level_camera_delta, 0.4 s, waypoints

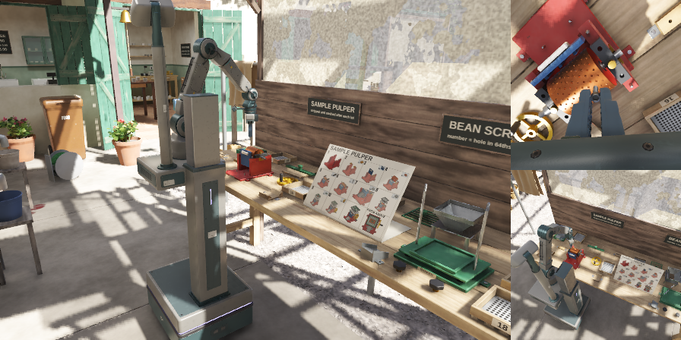R -28 431 1974, 1 100 1, -1 -1 100, 9. Base. Camera 652, 0 31 95, 100 0 0

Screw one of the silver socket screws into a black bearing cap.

R524510437500440500491
